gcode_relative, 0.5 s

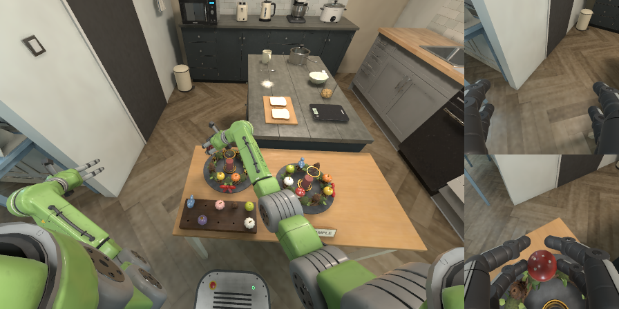R 668 147 987, 35 61 -71, 87 -50 0, 17, tips 18 -21 145, 18 12 143, -18 26 146, -18 -26 146. L 455 640 1029, 71 41 -57, 50 -87 0, 126, tips 18 74 147, 18 -74 147, -18 -74 147, -18 74 147. Base. Head 3 50. Camera 110 6 1600, 63 3 -77, 5 -100 0

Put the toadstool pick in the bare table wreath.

T1 G91 G1 X11.4 Y-6.2 Z-23.1 A0.0 B0.0 C0.0 S16.1
T2 G91 G1 X-0.3 Y-0.1 Z0.2
